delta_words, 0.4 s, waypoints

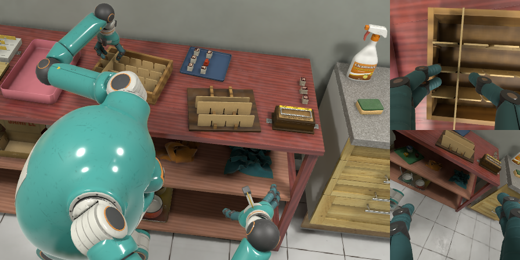R 222 971 679, 5 60 80, 89 -40 24, 126, tips 0 -75 146, 12 74 147, -12 74 147. L -273 1074 1449, 0 97 23, 96 6 -26, 43, tips 0 30 145, 12 -29 146, -12 -29 146. Base. Camera 1998, 5 72 70, 100 -7 0

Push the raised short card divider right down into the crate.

R right 0 L left 13 up 10 away 3 tipnear 1 tipright 2 open 10t500505500i500495500m500495500 B500500500
